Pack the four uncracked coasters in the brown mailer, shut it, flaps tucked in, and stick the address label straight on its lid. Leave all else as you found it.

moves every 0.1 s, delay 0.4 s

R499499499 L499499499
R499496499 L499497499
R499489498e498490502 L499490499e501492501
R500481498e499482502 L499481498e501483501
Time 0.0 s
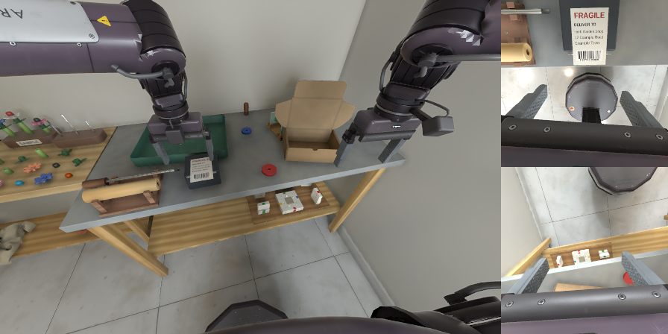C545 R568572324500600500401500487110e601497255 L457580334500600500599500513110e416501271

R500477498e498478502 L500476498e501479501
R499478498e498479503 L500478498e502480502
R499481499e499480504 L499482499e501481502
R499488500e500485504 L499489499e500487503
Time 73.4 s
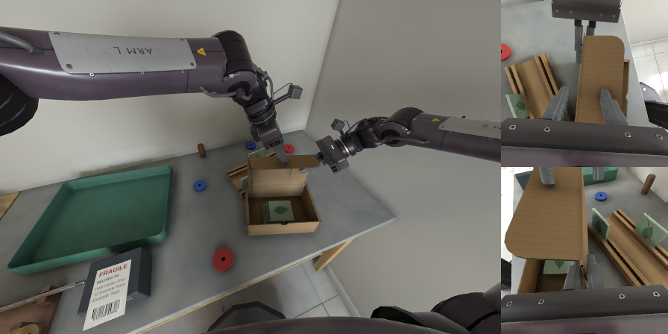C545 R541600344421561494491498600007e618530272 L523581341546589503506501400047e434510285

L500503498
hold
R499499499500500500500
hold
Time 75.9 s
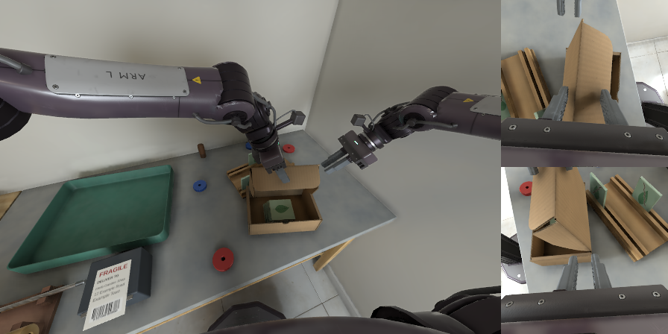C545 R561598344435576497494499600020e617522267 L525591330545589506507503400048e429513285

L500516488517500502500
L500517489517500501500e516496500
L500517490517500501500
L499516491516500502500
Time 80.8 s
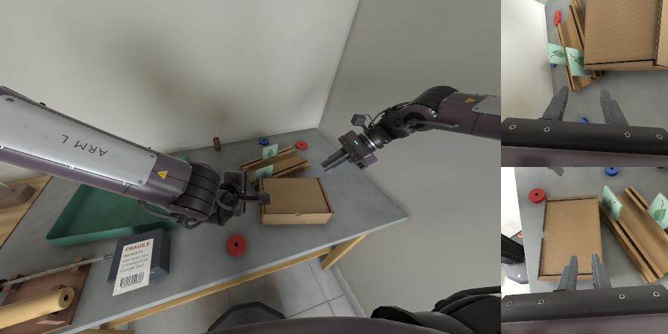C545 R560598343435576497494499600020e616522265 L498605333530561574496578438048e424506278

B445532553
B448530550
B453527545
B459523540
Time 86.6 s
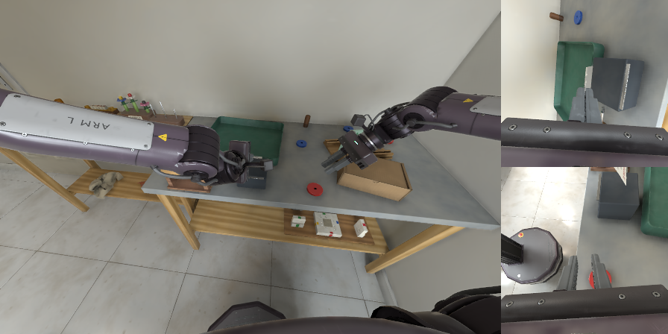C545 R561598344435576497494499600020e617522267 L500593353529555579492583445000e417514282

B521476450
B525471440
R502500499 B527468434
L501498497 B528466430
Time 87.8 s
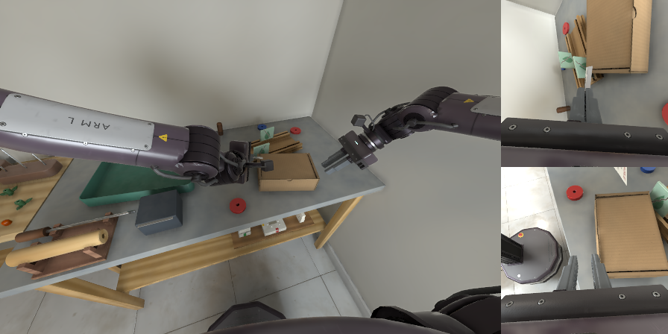C545 R560599343435576497495499600020e614522267 L500593352529555578492583445000e414514278

hold
hold
hold
hold
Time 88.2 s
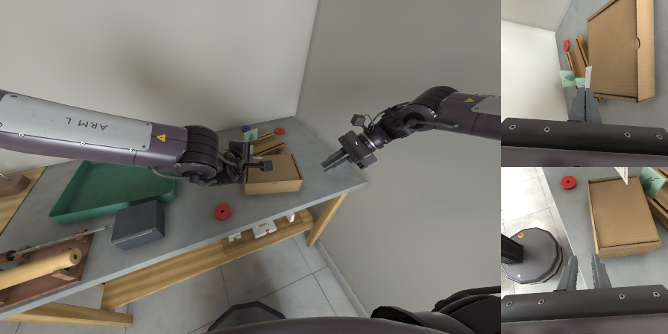C545 R560598343435576497494499600020e616522266 L499593352528555579492583445000e415514281

hold
hold
hold
hold
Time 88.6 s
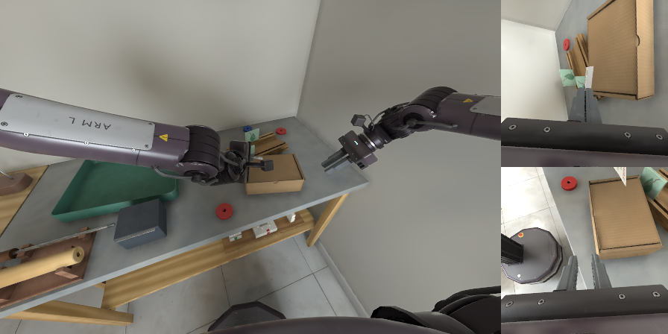C545 R561598344435576497494499600020e617522267 L500593353529555579492583445000e417514282

L506498504500498500500
L515497510499495500500
L523498515498493500500
L528499518498492500500e544506515
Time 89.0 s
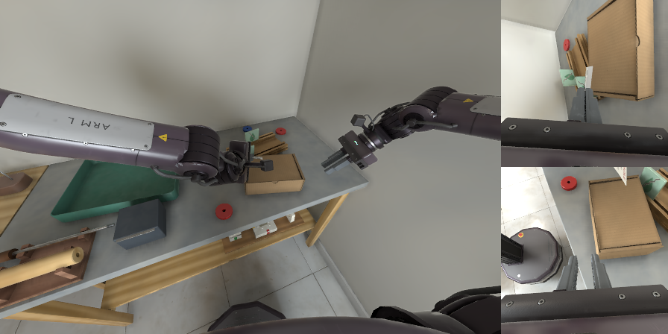C545 R561598344435576497494499600020e617522267 L500593353529555579493583445000e417514282

L530501519497491500500e548508513
L529501518498491500500
L523501514499493500500
L515500510499495500500
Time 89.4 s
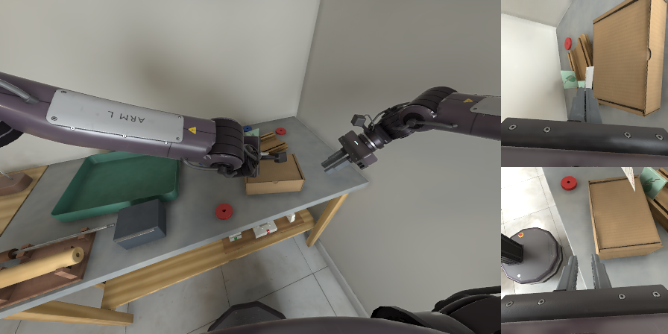C545 R561598344435576497494499600020e617522267 L508593358522556579497582443000e425515286

L507499505
L501499501500499499500
L499499499
hold
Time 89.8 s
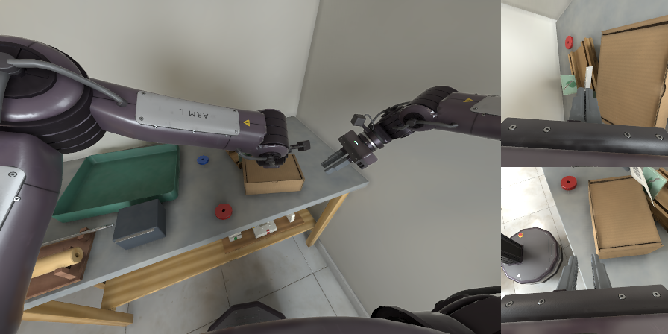C545 R560598344435576497495499600020e616522267 L519593366513559580504580440000e444519290

hold
hold
hold
L499498498
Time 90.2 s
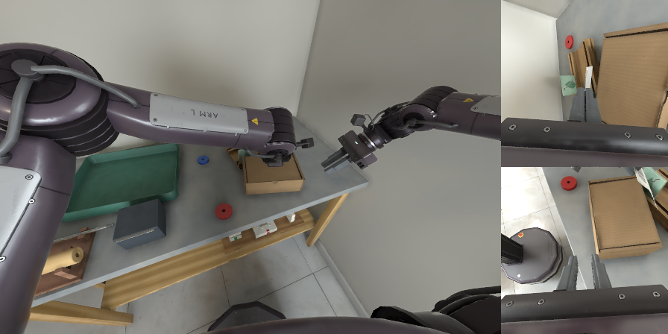C545 R560598344435576497494499600020e616522267 L521593367512559580506580440000e447521291

hold
L499499499
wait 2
L500509495
L501519491
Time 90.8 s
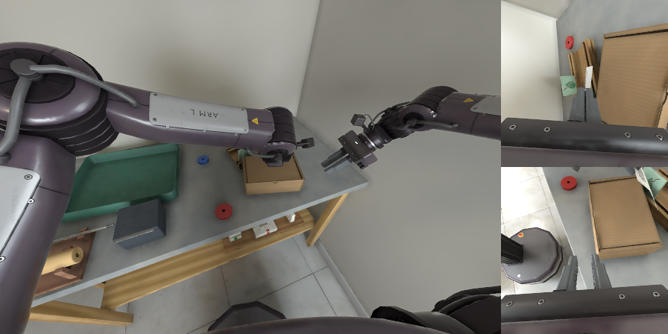C545 R560598344435576497494499600020e616522267 L521593367512559580505580440000e447520291

L501519493
L500513496e508505502
L499511496e507503501
L499510494e505505502
L499510491e504507503
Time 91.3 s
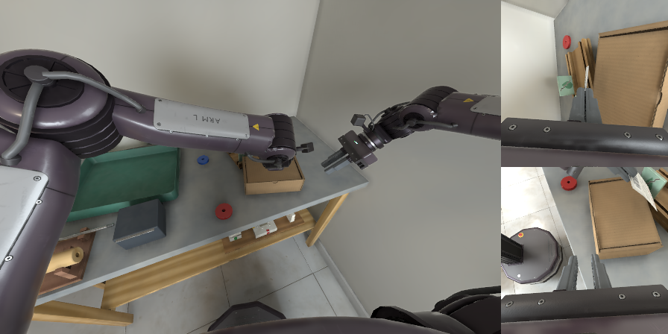C545 R560598344435576497494499600020e616522267 L521598366512559580505580440000e448523292

L500510490
L500510491
L499510492
L499511492
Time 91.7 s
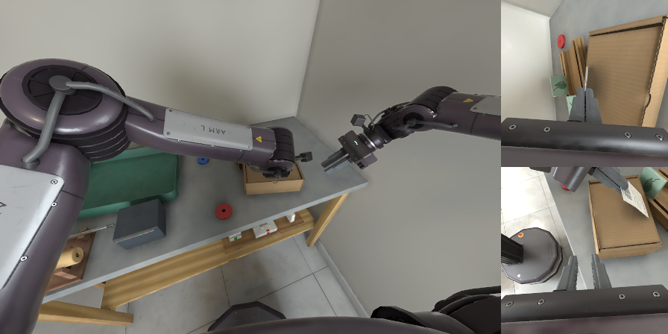C545 R560598344435576497494499600020e616522267 L521603364512559580506580440000e450524293

L500512493
L500512494
L499511495500499500522
L499506497
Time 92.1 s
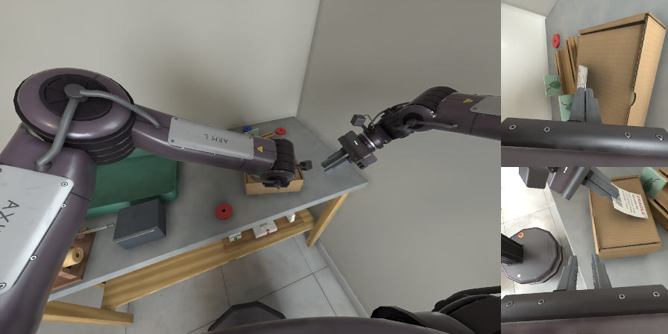C545 R560598344435576497494499600020e616522267 L521608361512559580505580440000e450527294

hold
hold
hold
hold
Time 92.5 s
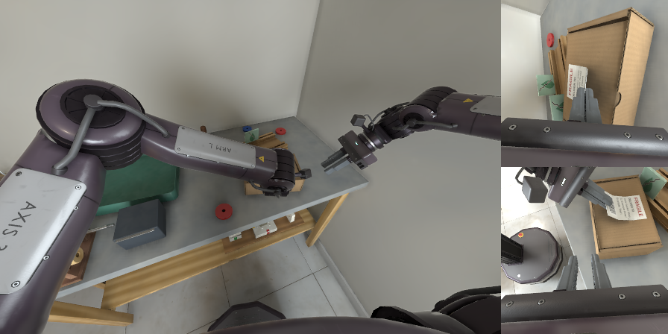C545 R560598344435576497494499600020e616522267 L522614358511559580506580440000e452530294

L499499497
L500499492
L501499485
L501499479e505497498
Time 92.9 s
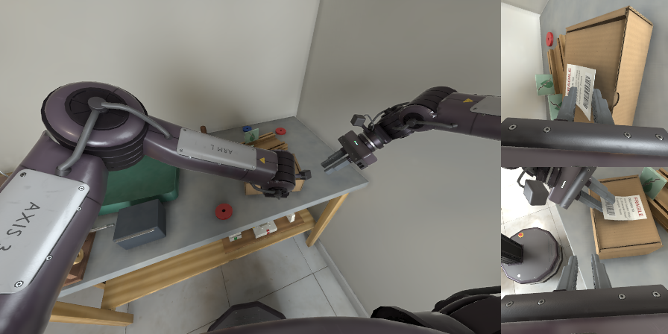C545 R560598344435576497494499600020e616522267 L522614358511559580506580440022e452530295

L501498478
L500498486
hold
L499500499
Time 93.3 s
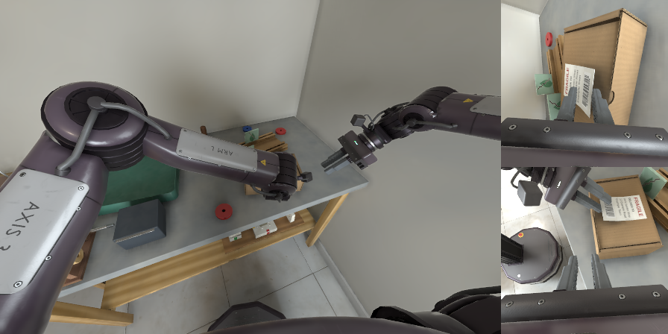C545 R560598344435576497494499600020e616522267 L522614355511559580506580440022e452530294

hold
L500499500499500500500
L501499510492500500500
L501499521485500499500
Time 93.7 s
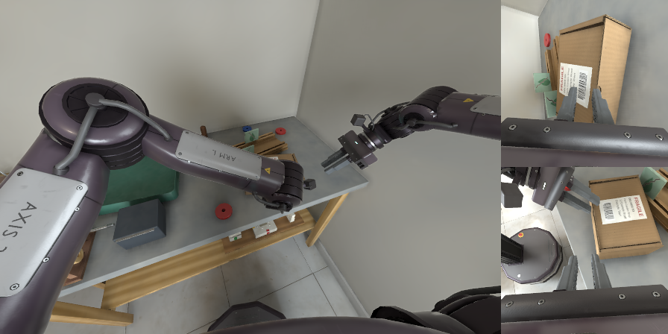C545 R560598344435576497494499600020e616522267 L522614350511559580506580440022e453529294

L501499526482501498500
L502500525482501498500
L501506516489500499500
L500511506
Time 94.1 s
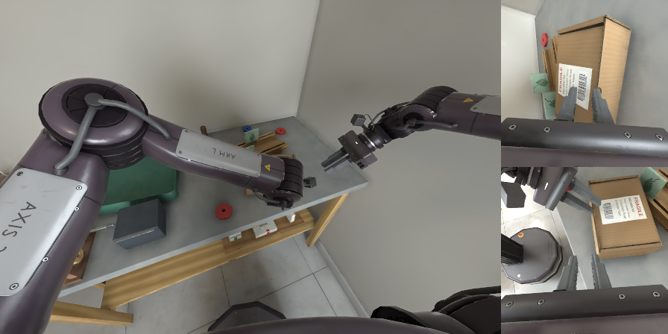C545 R560598344435576497494499600020e616522267 L523614352511563577506577436022e452529294

L499508500
L499501499
L498495501e503497499
L498489505e503494498
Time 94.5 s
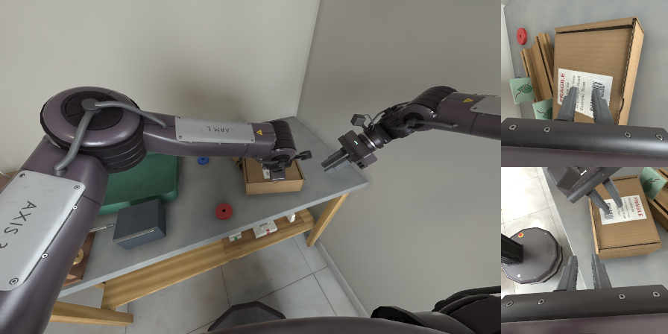C545 R560598344435576497495499600020e617522267 L524615362513579559507559420022e451532295

L497489516
L497496524
L497505519
L498512508
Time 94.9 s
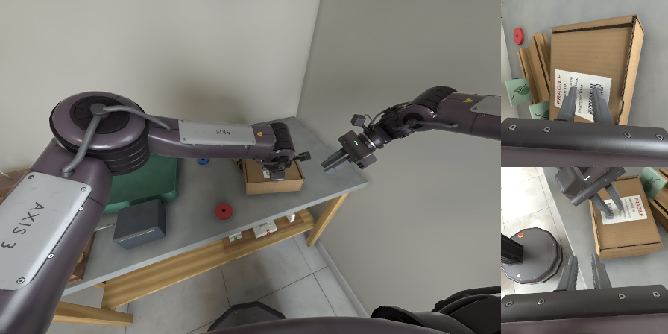C545 R560598344435576497494499600020e616522267 L524617363513579559507559420022e451533296

L499508502
L499501499
L499495500
L498489504
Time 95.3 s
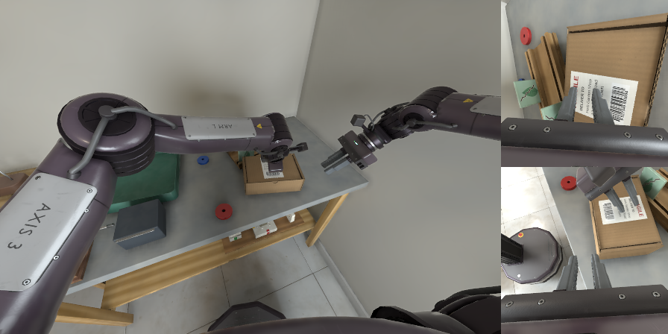C545 R560598344435576497494499600020e616522267 L523615371512580559507559420022e453534296

L497489516
L496495525
L498505519
L499511508
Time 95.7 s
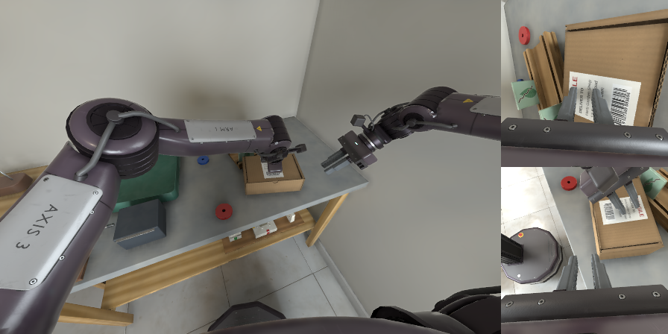C545 R560598344435576497494499600020e616522267 L523617372513579560507559420022e453535296

L499509501
hold
hold
hold
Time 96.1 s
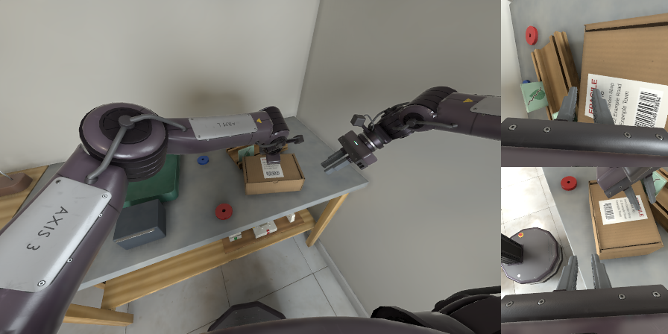C545 R560598344435576497494499600020e616522267 L522615381513579559507559420022e456538296

L498491499499500500539
L498479498
L500465491
L501458483
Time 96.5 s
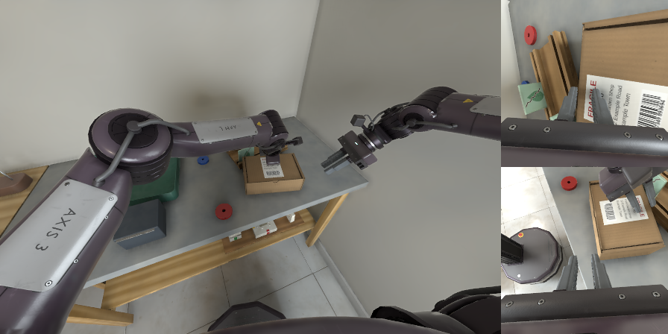C545 R560598344435576497494499600020e616522267 L522617382513579560507560420021e457539296

L500457482
L500465484
L499480491
L499494497
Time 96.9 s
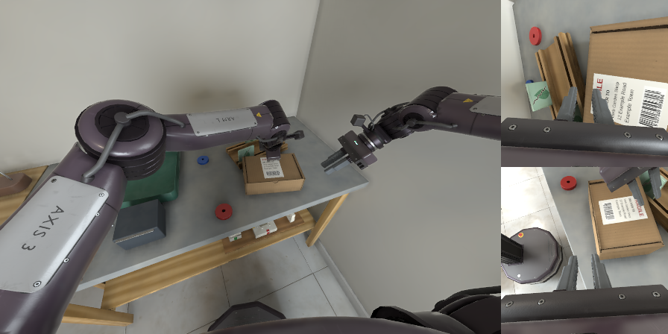C545 R560599344435576497494499600020e616522266 L522609380513580559507559419022e455534295

hold
hold
hold
hold
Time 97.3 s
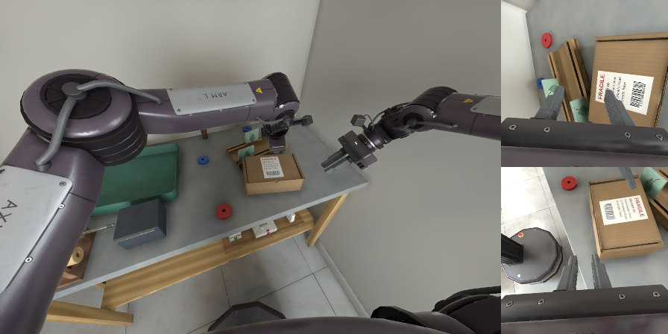C545 R560598344435576497494499600020e616522267 L523594375513580559507559420060e452526293

hold
hold
hold
hold
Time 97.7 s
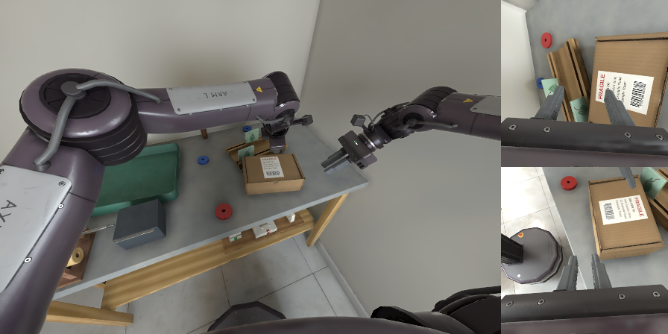C545 R560598344435576497494499600020e616522267 L523594374513580559507559419060e452526293

hold
hold
hold
hold
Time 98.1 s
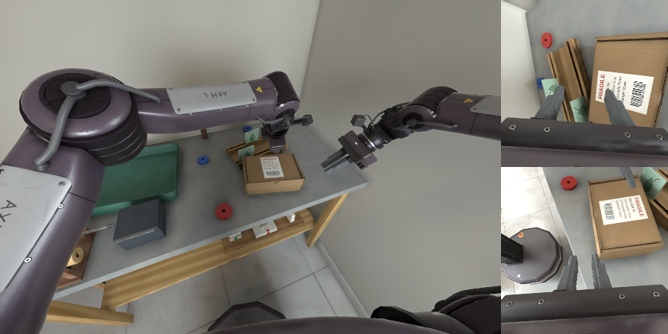C545 R560598344435576497494499600020e616522267 L523594375513580559507559419060e452526293

hold
hold
hold
hold
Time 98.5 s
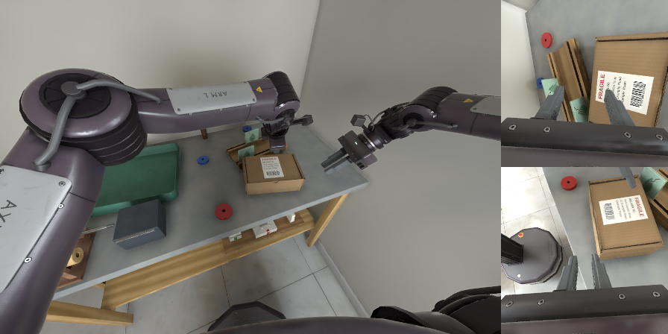C545 R560598344435576497494499600020e616522267 L523594375513580559507559419060e452526293

done
